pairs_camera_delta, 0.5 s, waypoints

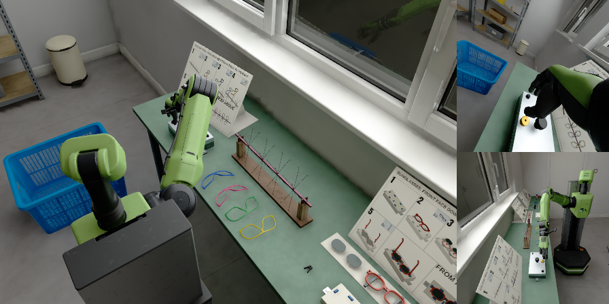R -238 -145 1627, -9 62 78, -40 -74 54, 36, tips 15 22 125, 24 72 125, 7 72 125, -10 40 66. Base. Camera 1151, -3 -72 -69

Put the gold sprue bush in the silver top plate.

position x=-30 y=-35 z=-46 rotation rx=+10.7 ry=-2.5 rz=+0.0 grip=-1 thumb thumb_x=+0 thumb_y=+0 thumb_z=+0 index index_x=+0 index_y=+1 index_z=+0 middle middle_x=+0 middle_y=+0 middle_z=+0 ring ring_x=+0 ring_y=+0 ring_z=+0 | base forward=+0 left=+0 turn_left=+0.0
